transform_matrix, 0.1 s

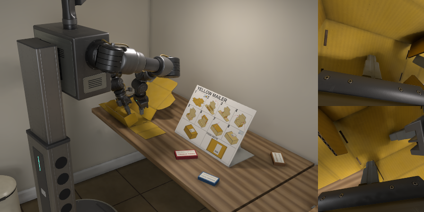R 492 19 62, 26 19 -95, 26 93 26, 0. L 482 123 17, 24 -29 -93, -15 -95 26, 0. Base. Camera -686 -1290 887, 65 64 -41, 71 -70 3
right matrix: -0.932 0.256 0.255 0.492 0.309 0.931 0.194 0.019 -0.188 0.260 -0.947 0.062; gripper: 0.000
left matrix: 0.960 -0.151 0.236 0.482 -0.079 -0.954 -0.289 0.123 0.269 0.259 -0.928 0.017; gripper: 0.000
base: 0.000 0.000 0.000

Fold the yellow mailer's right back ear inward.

right matrix: -0.818 0.531 0.222 0.476 0.566 0.812 0.143 0.013 -0.104 0.243 -0.964 0.097; gripper: 0.040
left matrix: 0.961 -0.151 0.231 0.482 -0.080 -0.954 -0.289 0.124 0.264 0.260 -0.929 0.036
